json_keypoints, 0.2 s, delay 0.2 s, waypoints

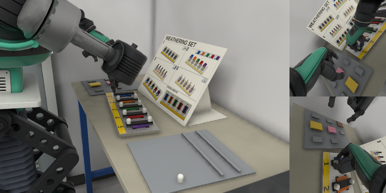R 385 256 49, 0 0 -100, 63 78 0, 4, tips 16 32 124, 16 58 126, 7 45 66, -10 42 59, -21 41 53. L 371 386 155, 0 0 -100, -86 50 0, 35, tips 15 -12 124, 15 -81 126, 7 -43 74, -10 -40 66, -21 -39 60. Base. Camera 65 -768 413, 39 85 -35, 91 -41 0
{"right": {"points": [384.5, 256.8, 168.7, 377.3, 247.1, 48.7, 392.2, 265.7, 48.6], "thumb": [16.2, 32.5, 124.3], "index": [16.0, 58.0, 125.8], "middle": [6.6, 44.6, 66.3], "ring": [-9.7, 42.1, 59.2], "little": [-21.2, 40.7, 53.1]}, "left": {"points": [370.8, 385.8, 275.1, 347.2, 399.7, 155.0, 394.7, 371.9, 155.1], "thumb": [14.9, -12.2, 124.3], "index": [15.4, -81.2, 125.7], "middle": [6.6, -43.3, 73.9], "ring": [-9.8, -40.4, 65.8], "little": [-21.4, -38.9, 59.6]}, "base": [0.0, 0.0, 0.000]}

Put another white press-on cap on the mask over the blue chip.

{"right": {"points": [385.4, 256.3, 161.3, 378.7, 248.2, 41.3, 391.6, 264.5, 41.3], "thumb": [16.8, 38.1, 122.7], "index": [16.7, 52.4, 123.9], "middle": [6.5, 44.6, 65.9], "ring": [-9.8, 42.1, 58.8], "little": [-21.5, 41.6, 51.7]}, "left": {"points": [370.1, 385.2, 275.2, 346.4, 399.1, 155.2, 394.1, 371.3, 155.3], "thumb": [15.1, -11.8, 124.3], "index": [14.5, -81.9, 125.7], "middle": [6.6, -43.3, 74.0], "ring": [-9.9, -39.9, 65.2], "little": [-21.2, -38.9, 59.6]}, "base": [0.3, 0.0, 0.000]}
